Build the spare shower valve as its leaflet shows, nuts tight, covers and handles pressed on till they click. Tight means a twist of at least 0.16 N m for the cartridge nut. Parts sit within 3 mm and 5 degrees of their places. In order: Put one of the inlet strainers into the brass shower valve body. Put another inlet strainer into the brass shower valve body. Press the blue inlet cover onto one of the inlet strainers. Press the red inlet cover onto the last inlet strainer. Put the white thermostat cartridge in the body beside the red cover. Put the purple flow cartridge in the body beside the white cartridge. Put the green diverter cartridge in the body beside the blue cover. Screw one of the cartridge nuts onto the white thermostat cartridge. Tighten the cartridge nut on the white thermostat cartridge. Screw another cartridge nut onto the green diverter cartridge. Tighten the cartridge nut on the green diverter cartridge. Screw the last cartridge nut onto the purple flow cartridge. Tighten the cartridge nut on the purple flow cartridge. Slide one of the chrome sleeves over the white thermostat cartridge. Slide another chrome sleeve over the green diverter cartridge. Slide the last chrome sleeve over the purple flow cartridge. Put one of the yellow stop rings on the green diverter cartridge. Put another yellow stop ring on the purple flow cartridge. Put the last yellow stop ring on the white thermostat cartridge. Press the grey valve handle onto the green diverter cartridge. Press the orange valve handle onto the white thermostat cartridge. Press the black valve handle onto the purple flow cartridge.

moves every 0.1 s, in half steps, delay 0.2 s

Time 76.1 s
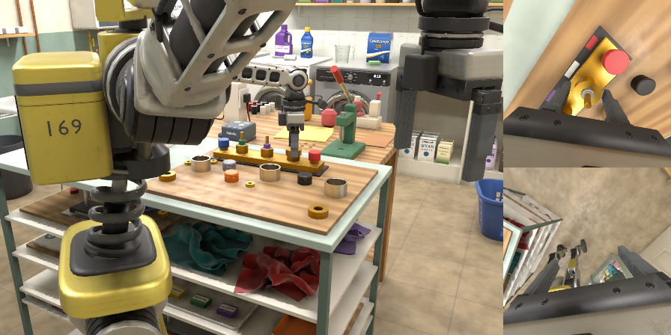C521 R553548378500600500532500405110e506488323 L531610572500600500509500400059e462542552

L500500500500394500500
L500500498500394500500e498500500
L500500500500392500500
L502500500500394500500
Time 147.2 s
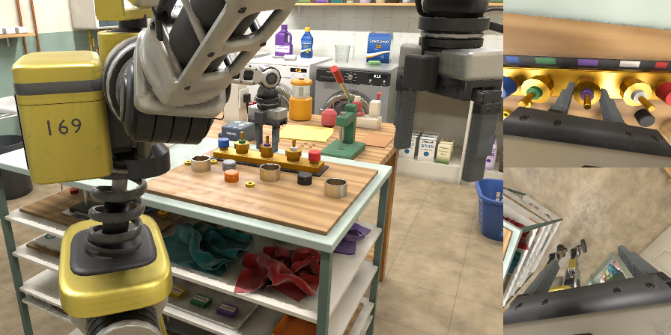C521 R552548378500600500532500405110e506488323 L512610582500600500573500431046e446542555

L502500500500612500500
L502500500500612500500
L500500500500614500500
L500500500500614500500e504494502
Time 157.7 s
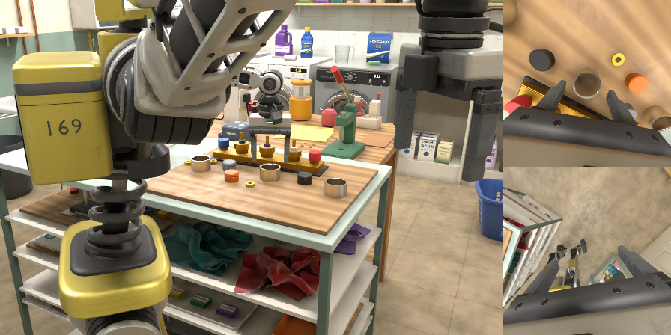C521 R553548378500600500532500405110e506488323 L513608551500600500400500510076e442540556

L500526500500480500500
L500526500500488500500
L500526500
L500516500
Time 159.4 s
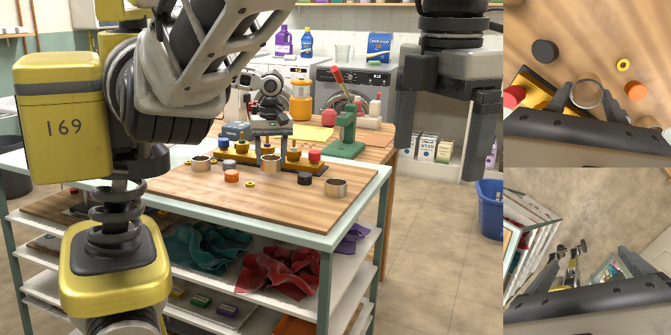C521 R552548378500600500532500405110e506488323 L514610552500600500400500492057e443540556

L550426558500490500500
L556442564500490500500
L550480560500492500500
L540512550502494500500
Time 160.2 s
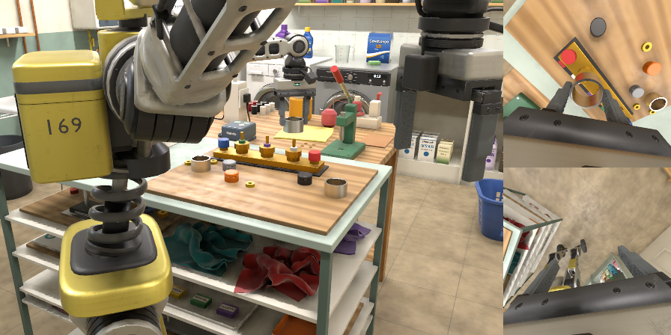C521 R553548378500600500532500405110e506487323 L531588572500600499402500479057e461537553

hold
hold
L500518500
L498538500
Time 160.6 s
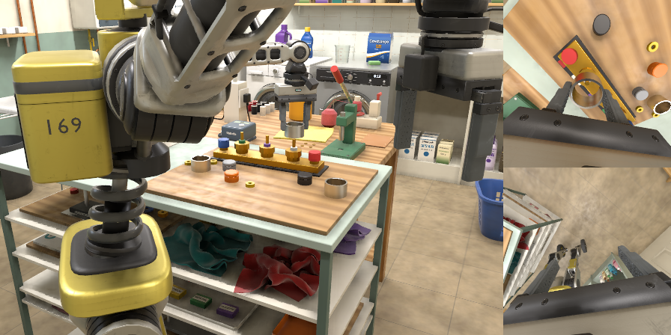C521 R552548378500600500532500405110e506487323 L531591572500600500402500478057e462538553

L500548500
L500544500
L500532500
L500522500
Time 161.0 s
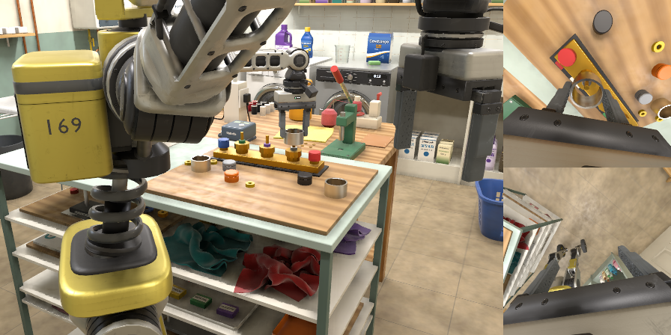C521 R553548378500600500532500405110e506487323 L531598572500600500402500478057e462540553

L500518500
L500518500
L500520500
L500520500
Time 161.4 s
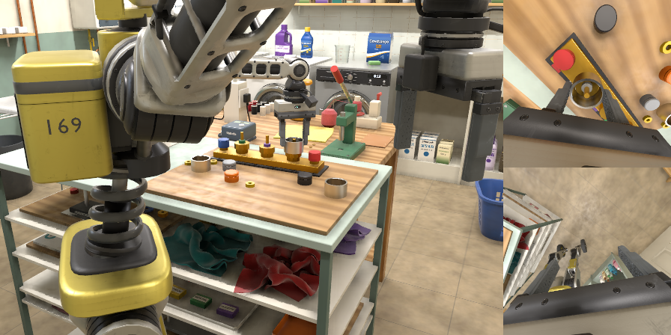C521 R553548378500600500532500405110e506487323 L531603572500600500402500478057e462543552

L500520500
L500518500
L500514500
L500508500
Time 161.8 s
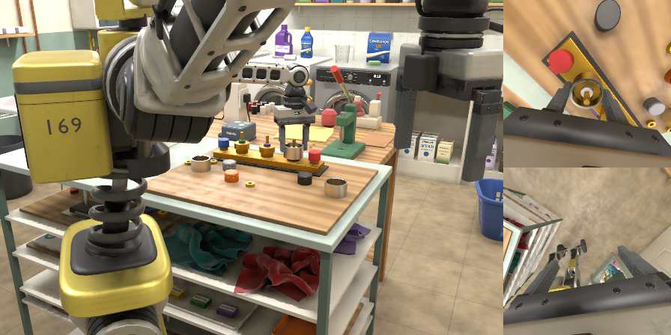C521 R553548378500600500532500405110e506487323 L531608572500600500402500478057e462544552

L500504500
hold
hold
L500502500500500500519
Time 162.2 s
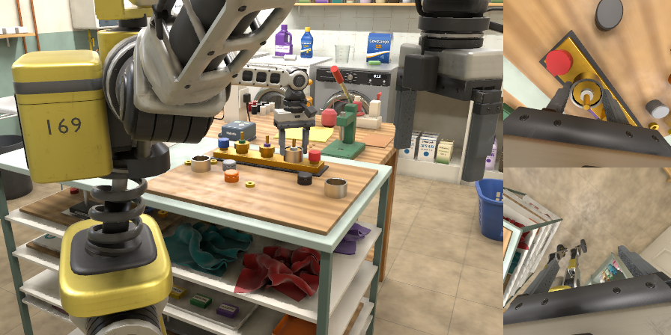C521 R552548378500600500532500405110e506487323 L531610572500600500402500478057e463545552

hold
L500500500
hold
L500486500
L500466500e498480506
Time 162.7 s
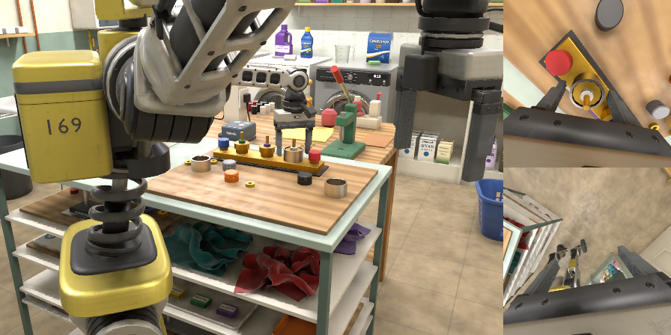C521 R553548378500600500532500405110e506487323 L531610572500600500402500478076e463545552

L496442500
L486420500
L460424500500498500500
L424452498500496500500
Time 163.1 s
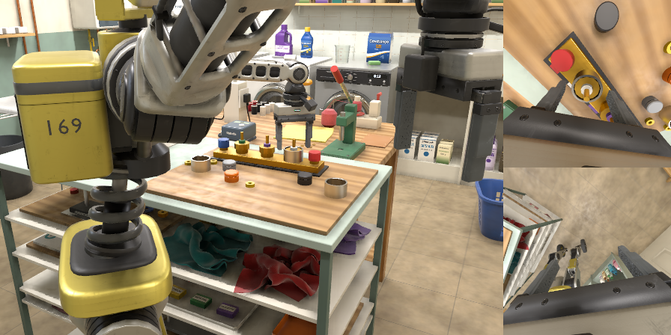C521 R553548378500600500532500405110e506488323 L531603572500600500402500478076e462542553

L396482497
L388498497498496500500
L390506497498494502500
L390512497498494502500
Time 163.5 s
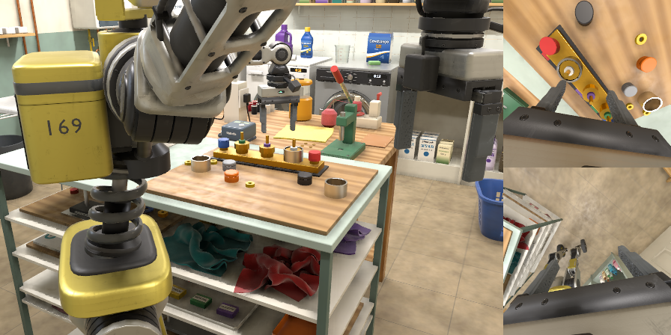C521 R553548378500600500532500405110e506488323 L520592572500600501403501477076e446537556

L390518499
L390524499500496500500
L394528497500494500500
L398532497e424466468
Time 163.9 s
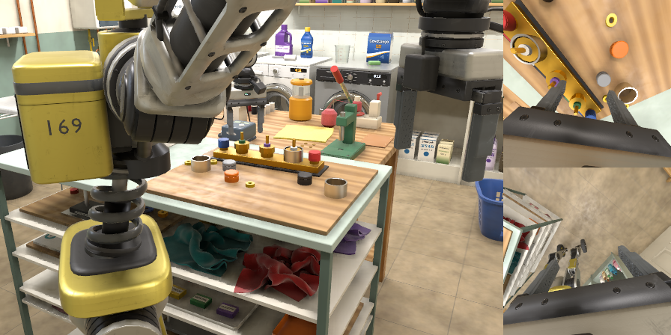C521 R553548378500600500532500405110e506488323 L493594572500600500404500473076e423531555

L408536499498496500500
L424538498498496500500
L444538498
L468534498
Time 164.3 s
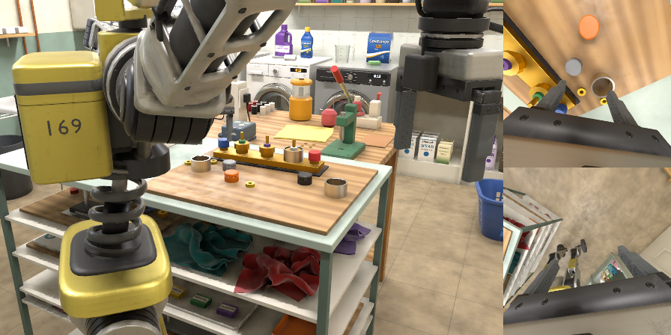C521 R552548378500600500532500405110e506488323 L472601571501600500405501470076e407523548

L484526500
hold
hold
hold
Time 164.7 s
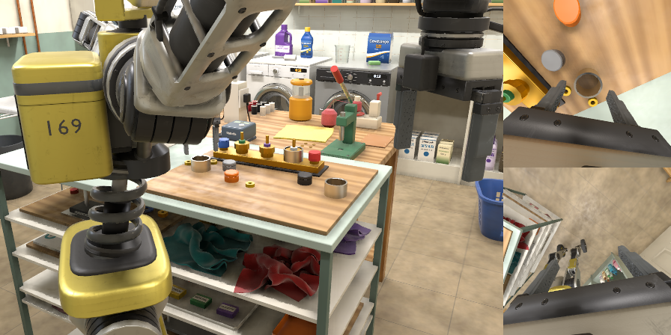C521 R553548378500600500532500405110e506488323 L463608571500600500405500469076e403521546

hold
L500518500500492500500
L500536498500488500500
L500540498
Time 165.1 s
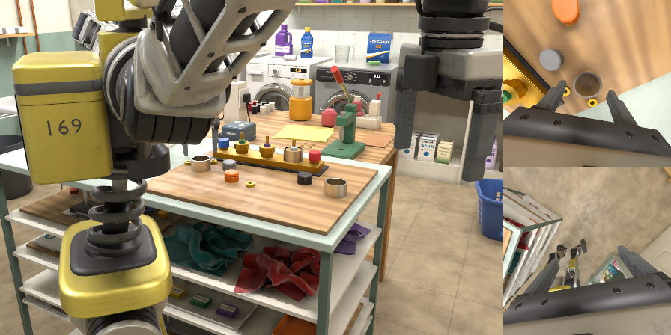C521 R553548378500600500532500405110e506488323 L463609571500600500405500468076e403521546

L500532500
L500516500
hold
L500500500
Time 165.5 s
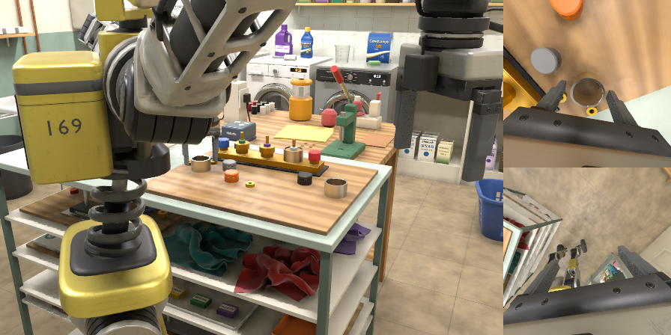C521 R553548378500600500532500405110e506488323 L463616571500600500407500464076e406522548

hold
L500500500500498500460
L500500500500498500460
L500500500500500500460
hold
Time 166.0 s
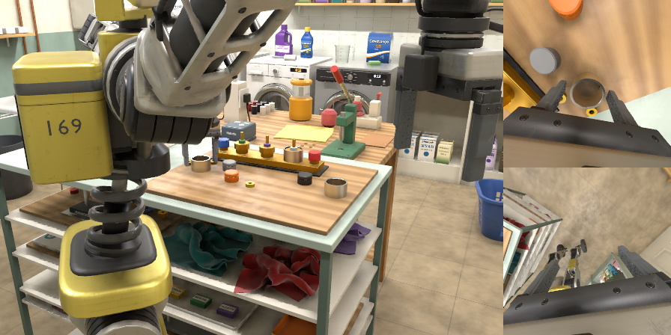C521 R553548378500600500532500405110e506488323 L463616571500600500407500463076e406523548

hold
L500500500500500500460
L500500500500500500490
L500500500500500500490
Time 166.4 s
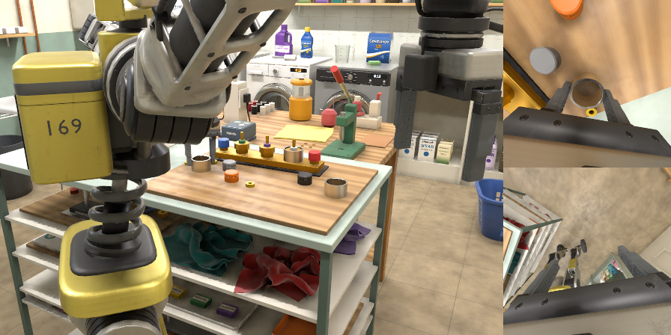C521 R553548378500600500532500405110e506488323 L463616571500600500407500463059e406523548

L500496500500500500490
L500482500
L504462502
L516442510
L530428522500498500500
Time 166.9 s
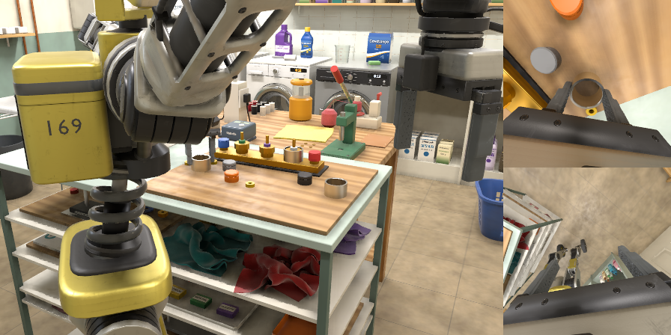C521 R553548378500600500532500405110e506488323 L463615571500600500407500463057e406522548

L544426532500496500500
L554428538
L562434542500498502500
L566442544500496502500
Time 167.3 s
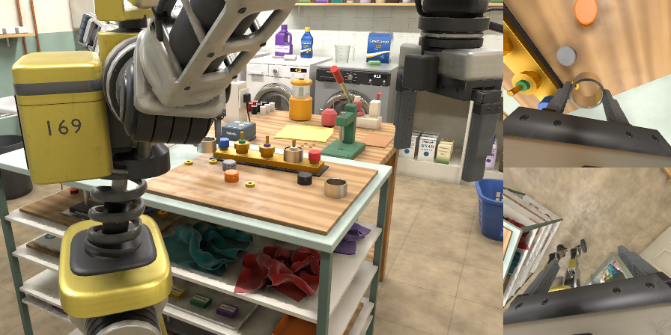C521 R552548378500600500532500405110e506488323 L469601575500600500407500462057e406522548

L568454546
L566466548502498500500
L560490540502498498500
L548512532
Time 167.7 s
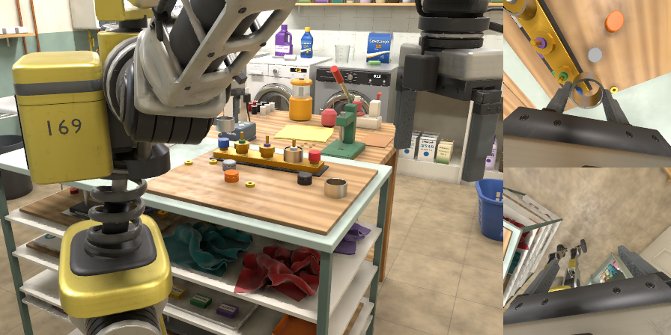C521 R553548378500600500532500405110e506488323 L483588584500600499408499460057e418528553

L528526520502498500500
L512526510
L502518502
hold
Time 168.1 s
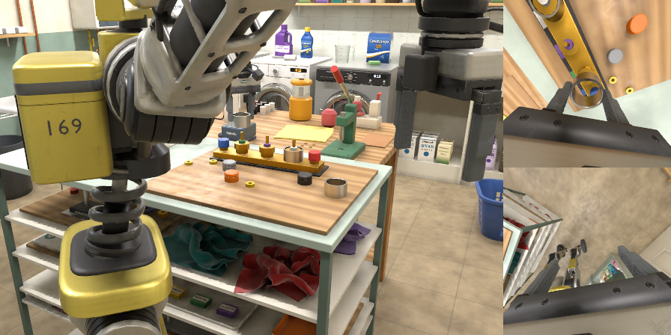C521 R553548378500600500532500405110e506488323 L493589591500600500409500459057e430533556

hold
hold
L498518500
L498538500
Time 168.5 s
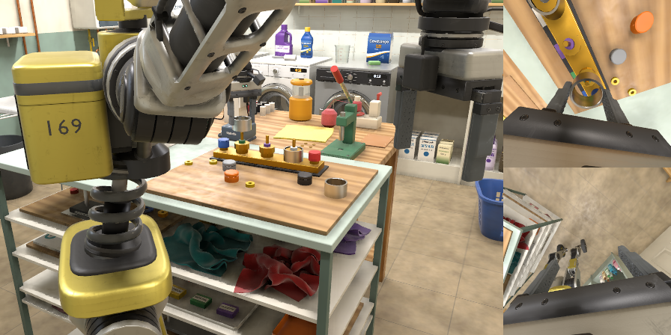C521 R553548378500600500532500405110e506488323 L493591591500600500409500459057e430534556

L498546500
L500542500
L500532500
L500522500
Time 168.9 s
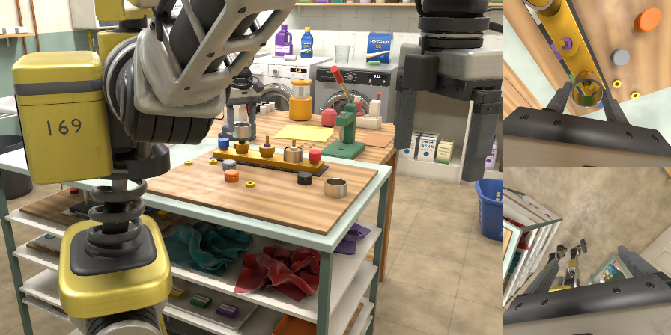C521 R553548378500600500532500405110e506488323 L493598591500600500409500459057e431535556

L500518500
L500520500e506500502
L500520500e506496502
L502518500
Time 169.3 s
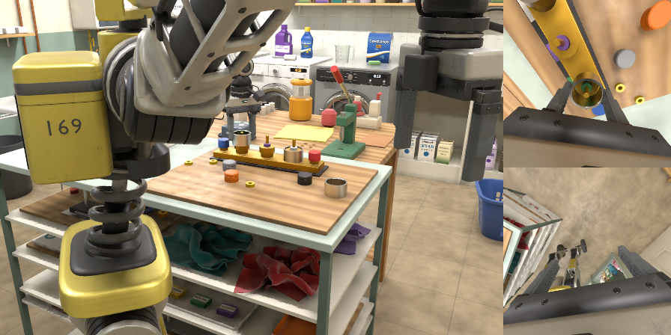C521 R553548378500600500532500405110e506488323 L493603591500600500409500459057e431536556

L500520500
L500520500
L500514500
L500508500
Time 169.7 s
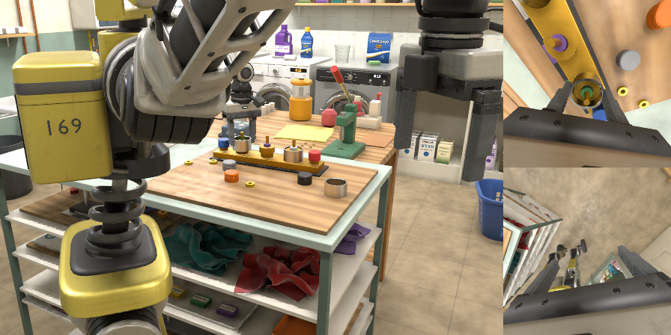C521 R553548378500600500532500405110e506488323 L493608591500600500409500459057e432536556

hold
hold
hold
L500502500500500500519
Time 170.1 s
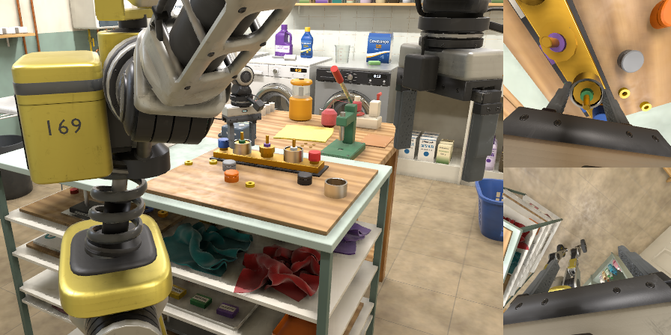C521 R552548378500600500532500405110e506488323 L493610591500600500409500459057e433536556

hold
hold
hold
L500488500
L500466500
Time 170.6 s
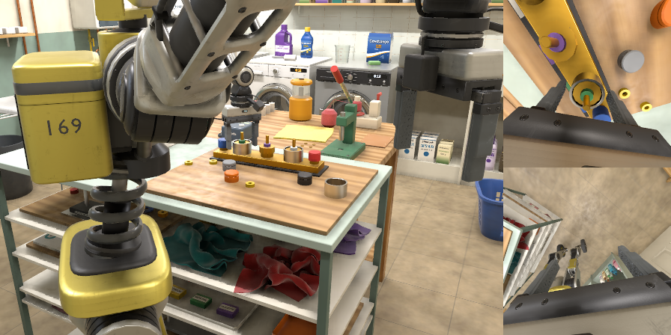C521 R553548378500600500532500405110e506488323 L493610591500600500409500459076e433537556

L502442498
L508422490
L526426470
L550450444
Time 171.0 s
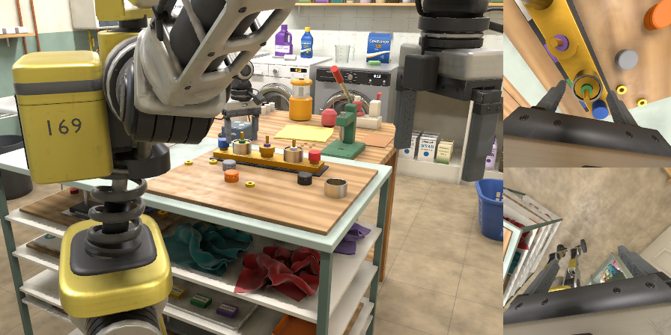C521 R553548378500600500532500405110e506488323 L493603591500600500409500459076e431535556

L570478426
L576492420
L574500420
L574504420
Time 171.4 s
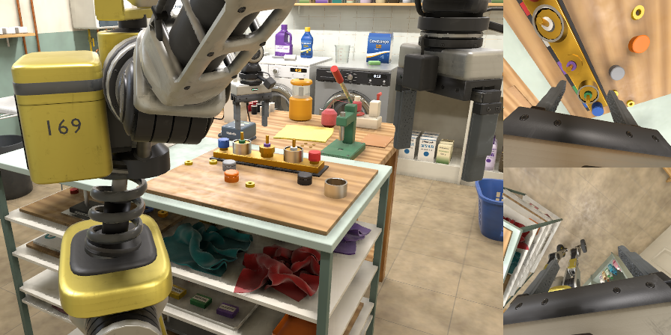C521 R552548378500600500532500405110e506488323 L502592581500600501409500459076e434534556

L574508418
L574510418e566512494
L574512420
L574514420
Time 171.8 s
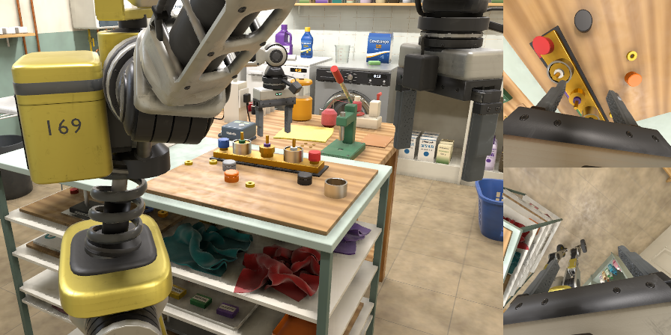C521 R552548378500600500532500405110e506488323 L518593563500600500409500459076e446538556

L572518420
L570522420
L570526422
L570528424
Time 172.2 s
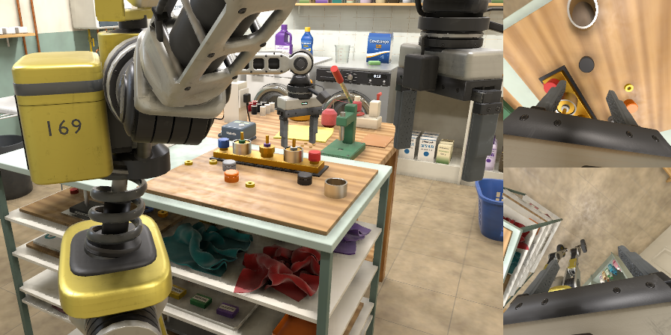C521 R553548378500600500532500405110e506488323 L534596546500600500409500459076e462542553

L564532432
L552534442
L538534458
L524530474
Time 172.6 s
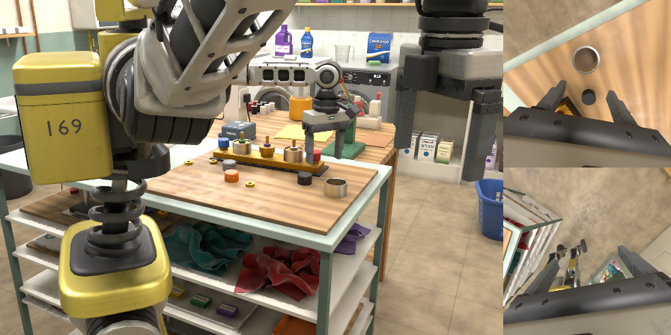C521 R553548378500600500532500405110e506488323 L548602529500600500409500459076e478546545

L512522488e512502490
hold
hold
hold
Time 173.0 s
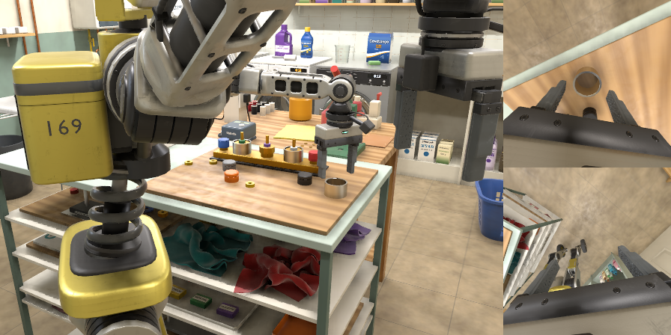C521 R553548378500600500532500405110e506488323 L554608523500600500409500459076e484549540

hold
L500518500
L498536500
L498540500
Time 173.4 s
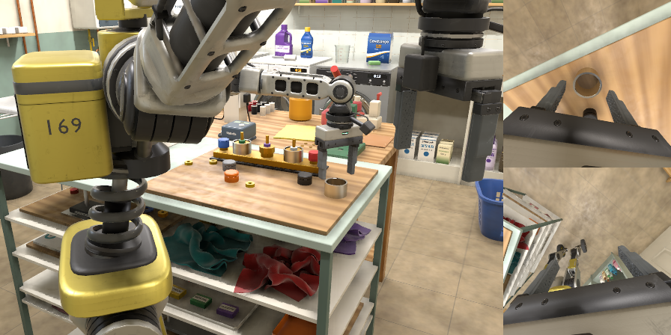C521 R552548378500600500532500405110e506487323 L554608523500600500409500459076e484548540

L500532500
L500518498
hold
L500500500
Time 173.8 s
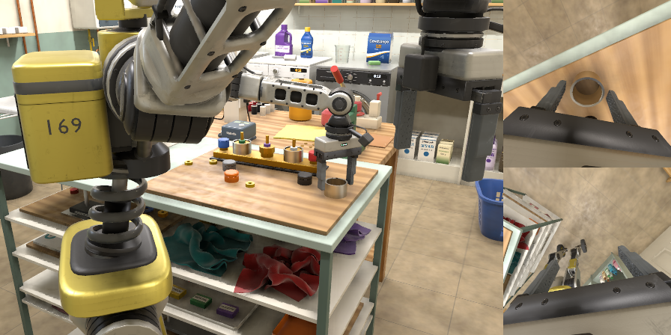C521 R553548378500600500532500405110e506487323 L554616523500600500409500459076e484552539

hold
L500500502500500500460
L500500500500500500460
L500500500500500500460
L500500500500500500490
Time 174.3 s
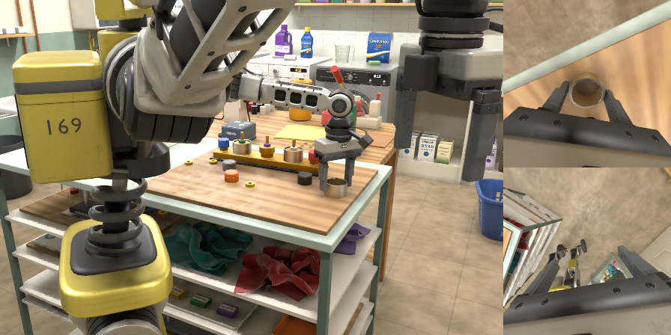C521 R553548378500600500532500405110e506487323 L554616523500600500409500459057e484552538

L500496500500500500490
L498478504500500500490
L492458512
L478442532
L462434552
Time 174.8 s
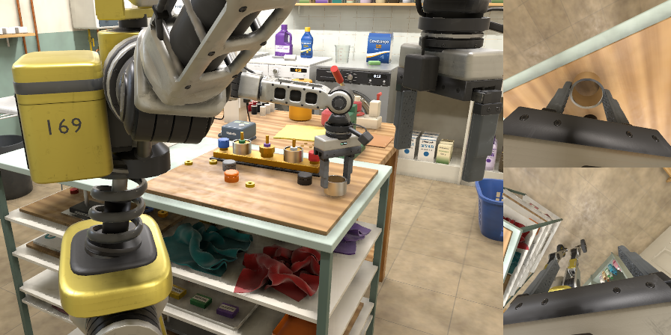C521 R553548378500600500532500405110e506487323 L553613523500600500409500459057e484551539

L452434566
L446442572
L444448578
L444454580
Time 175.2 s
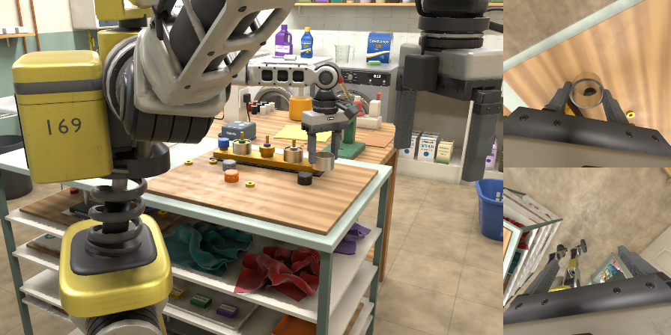C521 R552548378500600500532500405110e506487323 L545600535500600500409500459057e475546546

L442460582
L440464584e440470522
L438470586
L438474586
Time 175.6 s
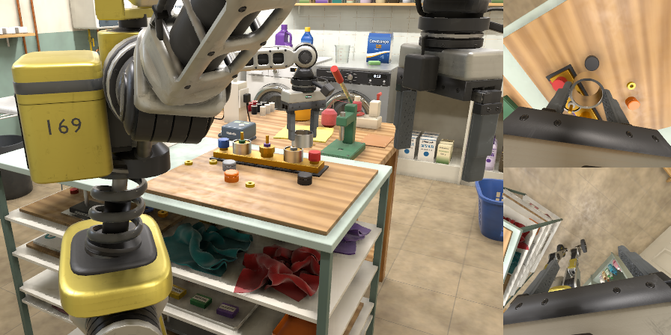C521 R553548378500600500532500405110e506487323 L533590552500600500409500459057e462541553

L440482584
L440492584
L446508574
L458520558
